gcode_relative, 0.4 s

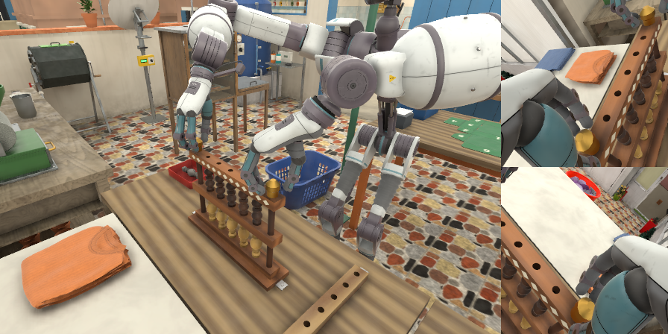R 786 -226 284, -1 -1 -100, 96 27 -1, 41, tips 21 27 153, 34 88 155, 8 89 154. L 818 73 284, -1 0 -100, -70 72 1, 40, tips 22 -28 153, 33 -88 155, 9 -88 154. Base. Camera 1247 396 623, -65 -59 -49, -67 74 0

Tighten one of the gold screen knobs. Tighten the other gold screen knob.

T1 G91 G1 X0.6 Y1.0 Z0.5 A0.2 B-0.4 C26.8 S40.5
T2 G91 G1 X-0.5 Y0.0 Z-0.3 A0.1 B-0.1 C26.7 S39.7
